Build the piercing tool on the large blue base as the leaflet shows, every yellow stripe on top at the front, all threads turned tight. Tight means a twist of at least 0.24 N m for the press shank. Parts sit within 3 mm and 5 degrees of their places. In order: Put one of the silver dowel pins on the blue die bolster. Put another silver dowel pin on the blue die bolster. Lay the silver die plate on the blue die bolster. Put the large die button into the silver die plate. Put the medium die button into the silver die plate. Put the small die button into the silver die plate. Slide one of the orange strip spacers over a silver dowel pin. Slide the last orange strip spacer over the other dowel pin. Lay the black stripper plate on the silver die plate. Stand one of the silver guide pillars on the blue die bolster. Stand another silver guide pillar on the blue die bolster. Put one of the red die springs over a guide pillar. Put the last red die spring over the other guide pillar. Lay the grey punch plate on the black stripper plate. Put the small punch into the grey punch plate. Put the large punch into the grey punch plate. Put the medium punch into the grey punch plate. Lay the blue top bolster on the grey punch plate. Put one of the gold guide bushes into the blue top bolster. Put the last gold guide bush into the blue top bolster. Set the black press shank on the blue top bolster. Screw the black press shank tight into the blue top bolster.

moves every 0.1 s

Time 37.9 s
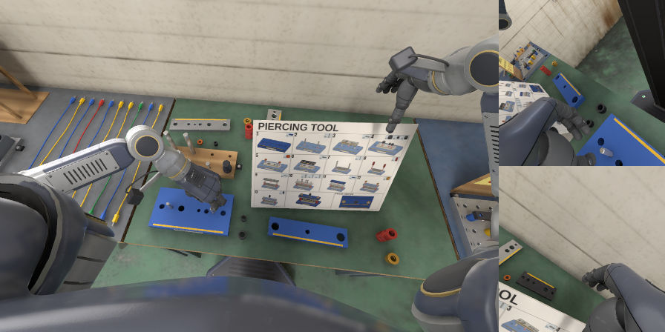C562 R580590333500600501515500599096t515488623i521606624m504606625r487607622l472604602e615589261 L471642298500600500408500540024t515473625i523434626m506434625r490460565l479461559e383584273 E508562

R526504466e511503457
R518503476e509499468
R510501486 L500499500
R504500494
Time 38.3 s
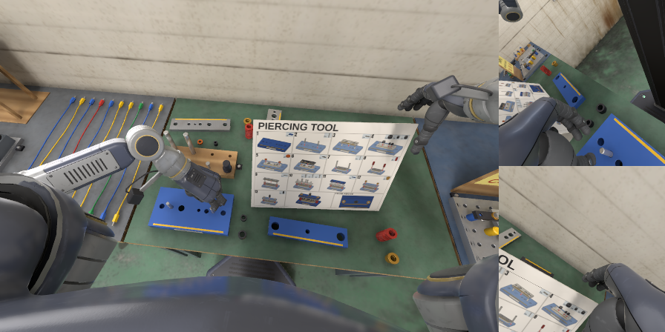C562 R588591322500600500515500599096t515488623i521606624m504606625r487607622l472604602e618591247 L471642298501600500408501540024t515473625i523434626m506434625r490460566l479461559e383584273 E508562

R501500498
hold
hold
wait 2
R500499498 L499500499
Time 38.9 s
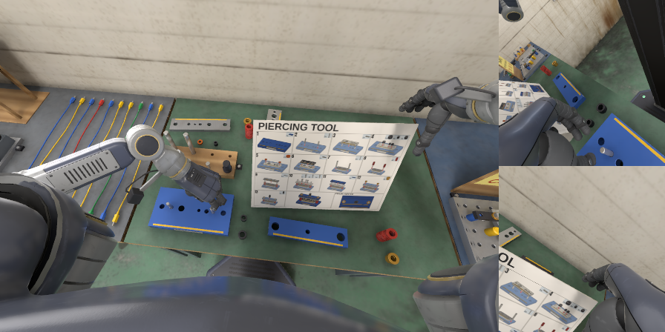C562 R589592321500600500515500599096t515488623i521606624m504606625r487607622l472604602e618591247 L471642298501600500408501540024t515473625i523434626m506434625r490460566l479461559e383584273 E508562

L499500499
hold
hold
B504500500
B514500500
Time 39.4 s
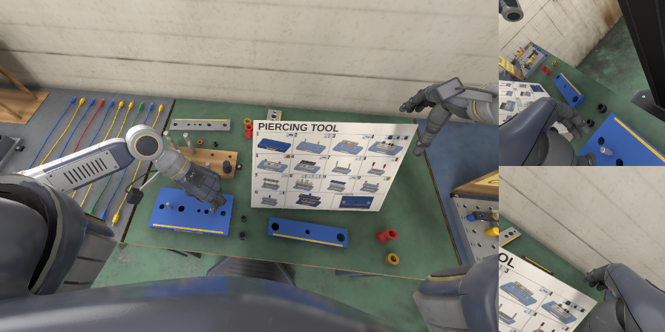C562 R589591322500600500515500599096t515488623i521606624m504606625r487607622l472604602e619591247 L471642299501600500408500540024t515473625i523434626m506434625r490460566l479461559e383584273 E508562

B527501501
R500501504 B537501501
B543501501
B543501501
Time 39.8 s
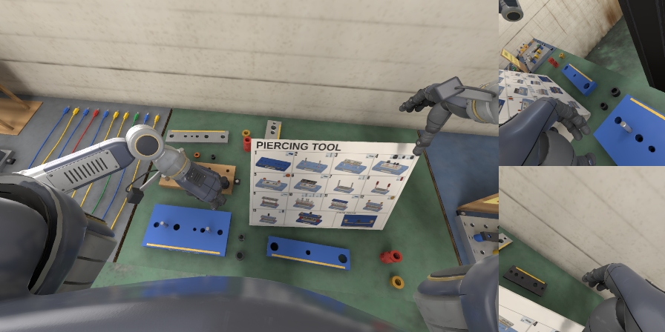C562 R589591321500600500515500599096t515488623i521606624m504606625r487607622l472604602e618591244 L471642298500600500408501540024t515473625i523434626m506434625r490460566l479461559e383584270 E508562

B536501500
B524501500
B511500500
hold
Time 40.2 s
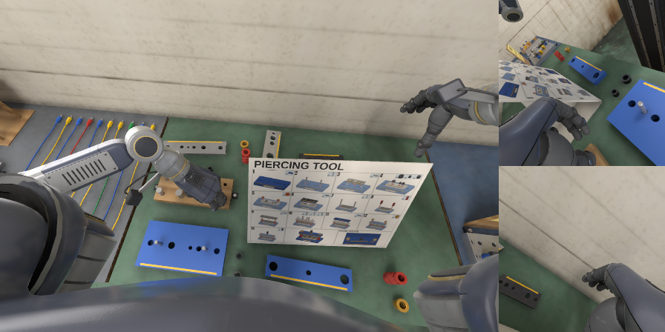C562 R589591320500600499515501599096t515488623i521606624m504606625r487607622l472604602e618591244 L471642297501600500408501540024t515473625i523434626m506434625r490460566l479461559e382584270 E508562

hold
L500500499
hold
hold
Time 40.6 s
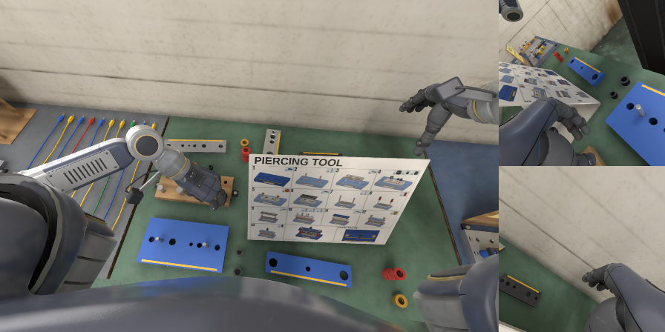C562 R589591322500600500515500599096t515488623i521606624m504606625r487607622l472604602e618591247 L471642298500600500408500540024t515473625i523434626m506434625r490460566l479461559e383584273 E508562

hold
hold
hold
hold
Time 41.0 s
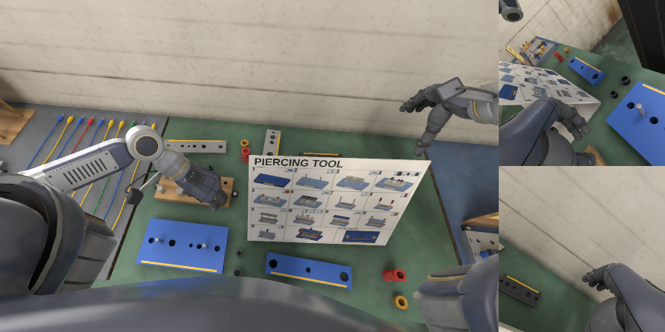C562 R589591321500600500515500599096t515488623i521606624m504606625r487607622l472604602e619591247 L471642298501600500408501540024t515473625i523434626m506434625r490460566l479461559e383584273 E508562

L502501506t500502500i500498500m500498500
L506502517t500510500i500490500m500490500
L511504531500499500500t500519500i500482500m500481500
L515506543500498500500t500524499i500476499m500478500
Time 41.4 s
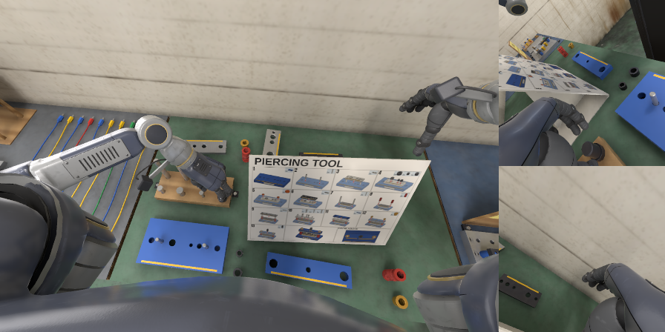C562 R589591321500600500515500599096t515488623i521606624m504606625r487607622l472604602e619591247 L475644308500600500408500539051t515486625i523420626m506420626r490460566l479461559e386586279 E508562

L519508553500497500500t500520499i500480499m500481499e524506542
L522509559501495500500e528503544
L524508560501494500500i500496500m500495500e532503542
L525508560501494500500e536502540
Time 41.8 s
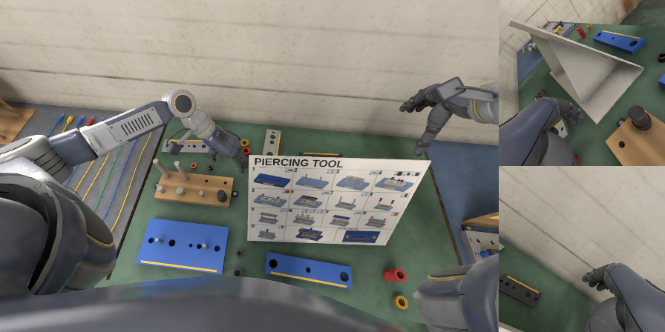C562 R589591321500600500515500599096t515488623i521606624m504606625r487607622l472604602e618591247 L485647334500600499405500532082t515501624i524405625m506405625r490460566l479461559e398588298 E508562

L528509558501494500500e541500538
L532509556501494500500e545499535
L538509548501494500500e549498532
L543508538501495500500e550498527
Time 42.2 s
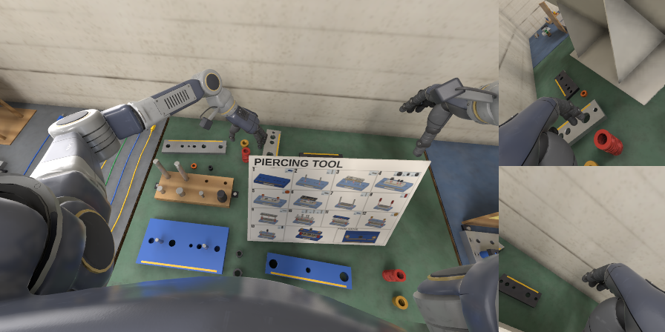C562 R589591321500600500515500599096t515488623i521606624m504606625r487607622l472604602e618591246 L501652356500600498403500524082t515502624i524405625m506405625r490460566l479461559e418588313 E508562

L547507522502496500500e546499520
L547509506502496500500e539501512
L538514498e532504506
L525519497e526508501
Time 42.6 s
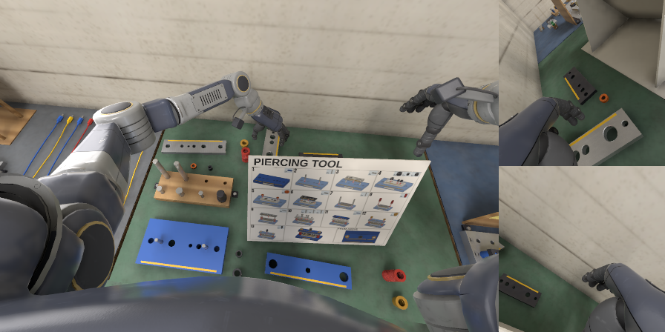C562 R588591321500600500515500599096t515488623i521606624m504606625r487607622l472604602e618591246 L519657360499600499402500520082t515502624i524405625m506405625r490460566l479461559e436588319 E508562

L512518499e517508498
L503514499e509506498
L499508499e503503498
hold
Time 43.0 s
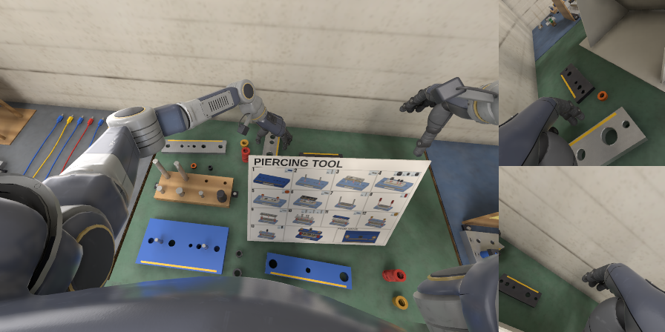C562 R589591321500600500515500599096t515488623i521606624m504606625r487607622l472604602e618591246 L521663360500600500402500520082t515502624i524405625m506405625r490460566l479461559e441590319 E508562

hold
hold
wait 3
L499498500
hold
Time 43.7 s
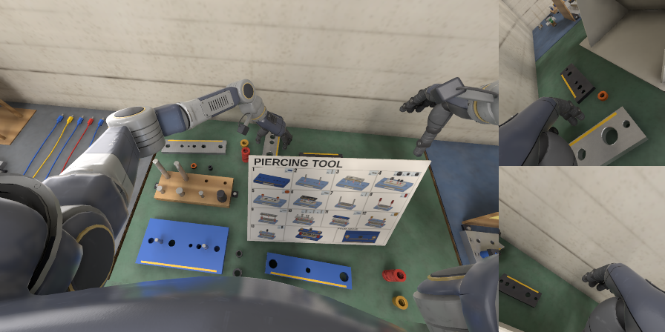C562 R589591321500600500515500599096t515488623i521606624m504606625r487607622l472604602e618591246 L521662360500600500402500520082t515502624i524405625m506405625r490460566l479461559e441590319 E508562

L499499499
hold
L499501499t500494500i500504500m500504500
L499506499500499499500t500493500i500505500m500505500
L500512499t500493500i500505500m500505500
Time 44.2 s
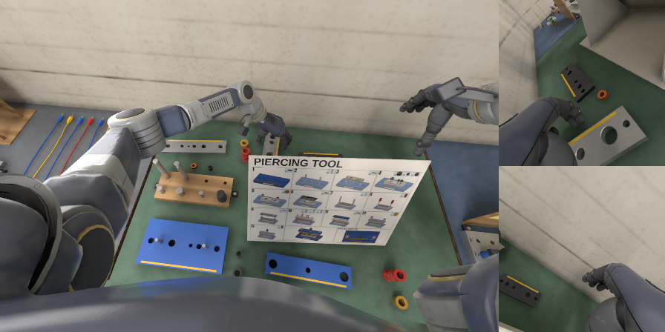C562 R589591321500600500515500599096t515488623i521606624m504606625r487607622l472604602e618591246 L521664360500600500402501519073t515496624i523409625m506409625r490460566l479461559e441591318 E508562

L499514499t500494500i500505500m500505500
L499512499t500494500i500505500m500505500
L499507499t500494500i500505500m500505500
Lt500495500i500505500m500505500
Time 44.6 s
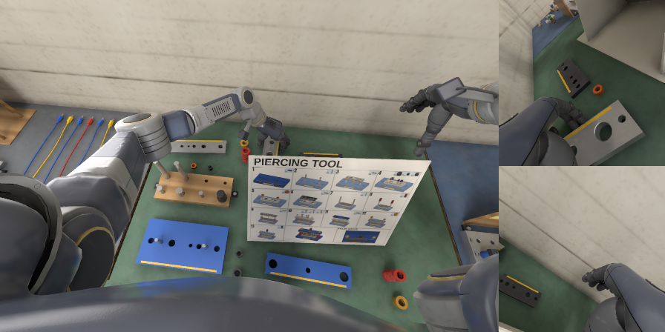C562 R589591321500600500515500599096t515488623i521606624m504606625r487607622l472604602e618591246 L521669360500600500402501519060t515489624i523415625m506415625r490460566l479461559e444594317 E508562

Lt500495500i500505500m500505500
Lt500496500i500505500m500505500
Lt500501500i500505500m500505500
Lt500501500i501500500m500501500
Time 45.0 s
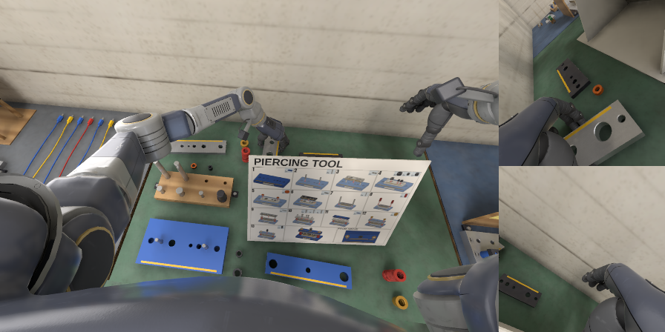C562 R589591321500600500515500599096t515488623i521606624m504606625r487607622l472604602e618591246 L521669360501600500402501519054t515488624i524419625m506419626r490460566l479461559e444594317 E508562

Lt501488499i500505500m500505499r500500499l500500499
Lt502475496i499510499m500510497r500500497l500500497
Lt503467493i498515498m500515496l501500497
Lr500500497
Lt503468492i499517497m500517496r500500497l501499498
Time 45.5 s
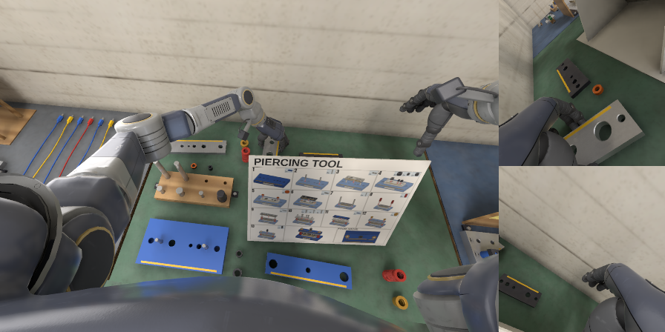C562 R589591321500600500515500599096t515488623i521606624m504606625r487607622l472604602e618591246 L521669360500600500402501519050t515485624i523420625m506420625r490460562l479461556e444594317 E508562

Ll501499498
Lr500500497l500499498
hold
Lr500499497l500500498
hold
Lr500499498l500499498
L499498499
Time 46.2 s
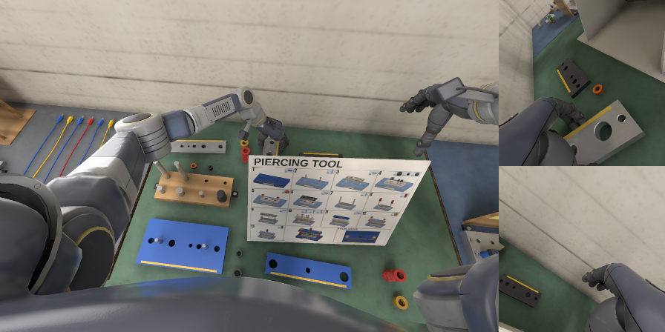C562 R589591321500600500515500599096t515488623i521606624m504606625r487607622l472604602e618591246 L521669360500600500402500519050t515485624i524421625m507420625r490459557l478459552e444594317 E508562

L500496499
L500495499r500499499l500499499
L499493499
L499491499
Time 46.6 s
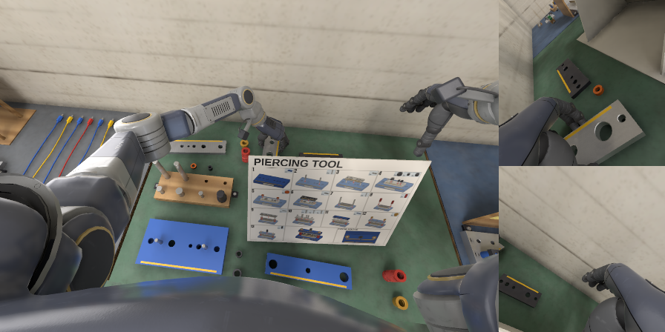C562 R588591321500600500515500599096t515488623i521606624m504606625r487607622l472604602e618591246 L521668360500600500402500519050t515485624i524421625m507420626r490458556l478458551e443593317 E508562

L499489499t502467492r499498499
L499487498
L499481498
L497475498500501500500e493489505
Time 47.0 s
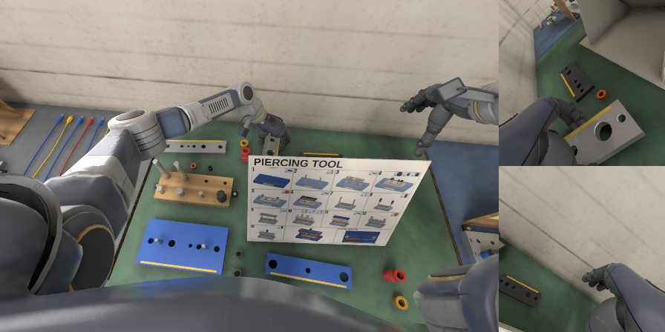C562 R589591321500600500515500599096t515488623i521606624m504606625r487607622l472604602e618591246 L521663359500600500402500519050t515485624i524421625m507420626r490457556l478458551e441592318 E508562

L496472498500502500500e491487505
L492469495500503500500e487487505
L487466492500505500500e483487503
L480466489500508499500e479487501
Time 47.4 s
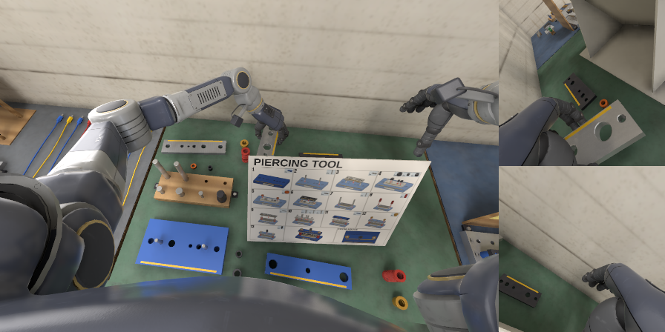C562 R588591321500600500515500599096t515488623i521606624m504606625r487607622l472604602e618591246 L517651357500600500403500525050t515485624i524421625m507420626r490457556l478458551e435587319 E508562

L474468485500510499500e476489499
L468474480500514500500e474492496
L463480477500517500500e475494494
L459487476500518500500e476496492
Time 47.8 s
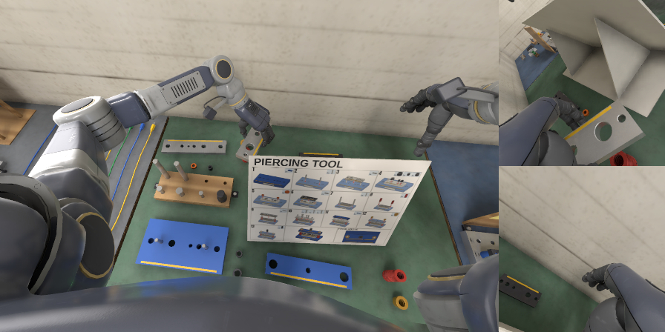C562 R589591321500600500515500599096t515488623i521606624m504606625r487607622l472604602e618591246 L503641349501600501411500546050t515485624i524421625m507420626r490457556l478458551e422583317 E508562

L458492476499519500500e477497490
L458495473499521500500e478498489
L459496471500522500500t504467491e479499488
L459497467500522501500e478497487
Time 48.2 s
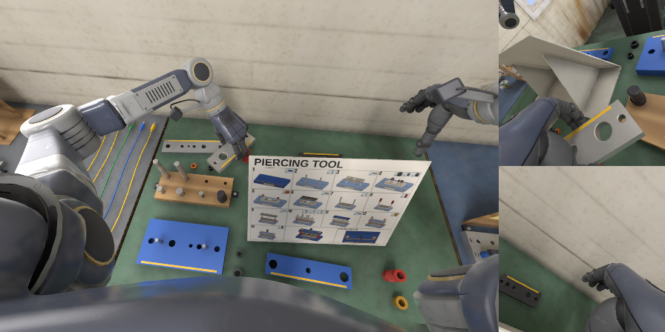C562 R589591321500600500515500599096t515488623i521606624m504606625r487607622l472604602e618591246 L484640338501600501430500571050t515485624i524421625m507420626r490457556l478458551e411583311 E508562

L460498463499523501500e478497485
L463498459499523500500e478497484
L467498456499523500500e479497483
L470497453499523501500e481497483
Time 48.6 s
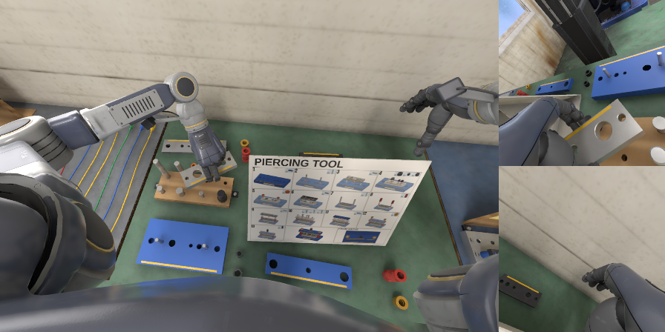C562 R589591321500600500515500599096t515488623i521606624m504606625r487607622l472604602e619591246 L469640321501600500459500591050t516485624i524420625m507420626r490457556l478458551e401582303 E508562

L474497451499523501500e483496484
L478498449500523500500e486496485
L482498448500523500500e487496486
L483497448499521501500e488496487
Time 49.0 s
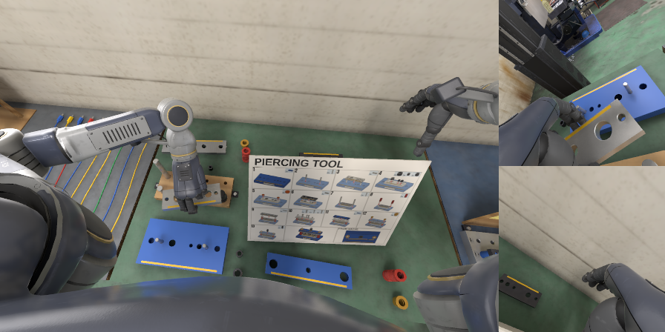C562 R589591321500600500515500599096t515488623i521606624m504606625r487607622l472604602e619591246 L459641299501600501492499600050t516485624i524420625m507420626r490457556l478458551e393580296 E508562

L484498448499518501500e489497486
L486501451499513500500t501468492e489498484
L488504456499509500500e490499484
L490508465499506500500e493501486
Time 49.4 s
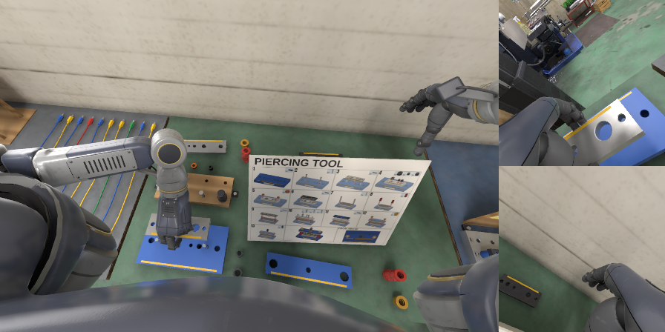C562 R589591321500600500515500599096t515488623i521606624m504606625r487607622l472604602e619591247 L453643279500600500511500599050t516485624i524420625m507420626r490457556l478458551e388580289 E508562

L493511473499504500500e496502490
L496513483
L499513491
L500509497500500500500
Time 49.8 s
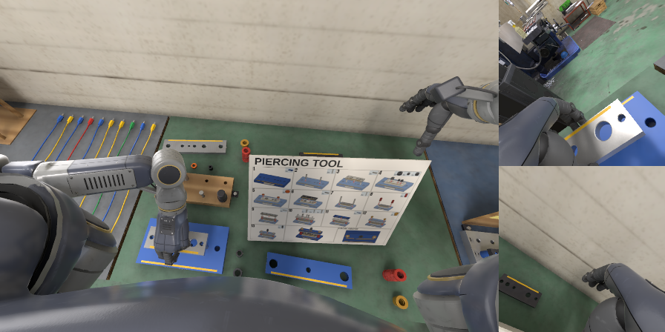C562 R589591321500600500515500599096t515488623i521606624m504606625r487607622l472604602e619591247 L451649273500600500513500599050t515485624i524420625m507420626r490457556l478458551e387581285 E508562

L500504499
L500500498
L500498498
hold
hold
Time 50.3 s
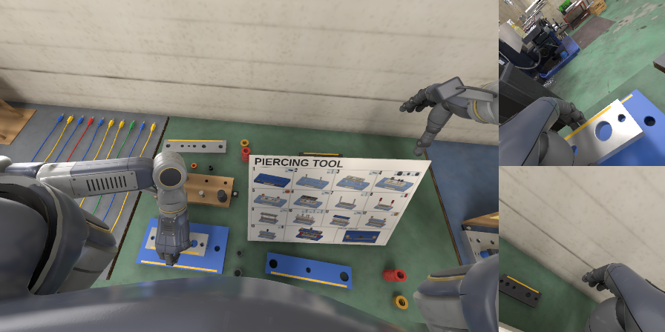C562 R589591321500600500515500599096t515488623i521606624m504606625r487607622l472604602e619591247 L451651273500600500513500599050t515485624i524421625m507420626r490457556l478458551e387582285 E508562

hold
hold
hold
L501497499
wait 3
L500499498
